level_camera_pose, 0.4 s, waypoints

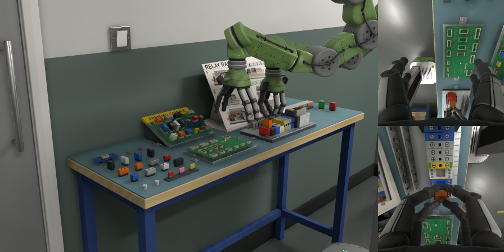R 317 450 1625, 0 100 0, 68 0 -73, 6, tips 18 -10 146, 18 12 146, -18 10 146, -18 -10 147. L 154 382 1396, 0 100 0, -66 0 75, 126, tips 18 74 147, 18 -74 147, -18 -74 147, -18 74 147. Base. Camera 545, 0 29 96, 100 1 0
R579612656500600500568500427006t500500500i500500500m500500500r500500500 L539596599500600500434500575126t500500500i500500500m500500500r500500500 B500500500

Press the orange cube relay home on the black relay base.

R580618656500600500568500427005t500501500i500498499r500499500 L538596599500600500434500575126 B500499500
